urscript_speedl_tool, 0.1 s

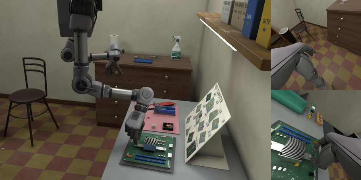R 34 655 967, -1 100 1, -44 0 -90, 12, tips 15 27 124, 22 65 125, 5 44 71, -11 41 63, -27 38 58. L -121 574 1713, 38 92 7, 76 -27 -59, 96, tips 15 12 123, 26 -105 124, 5 -106 125, -16 -106 122, -40 -102 103. Base. Camera 713, 2 38 93, 100 -4 0

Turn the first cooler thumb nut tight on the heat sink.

speedl(in_tool([0.005, 0.004, -0.026, -0.01, -0.04, -2.03]), a=5) # right
rq_move(223) # right
set_thumb([0.000, 0.000, 0.000]) # right
set_index([0.000, 0.000, 0.000]) # right
set_middle([0.000, 0.000, 0.000]) # right
set_ring([0.001, -0.003, 0.010]) # right
set_little([0.000, 0.000, 0.011]) # right
speedl(in_tool([0.000, 0.000, 0.000, 0.00, 0.00, 0.00]), a=5) # left
rq_move(0) # left
set_thumb([0.000, 0.000, 0.000]) # left
set_index([0.000, 0.000, 0.000]) # left
set_middle([0.000, 0.000, 0.000]) # left
set_ring([0.000, 0.000, 0.000]) # left
set_little([0.000, 0.000, 0.000]) # left
set_base([0.000, 0.000, 0.00])
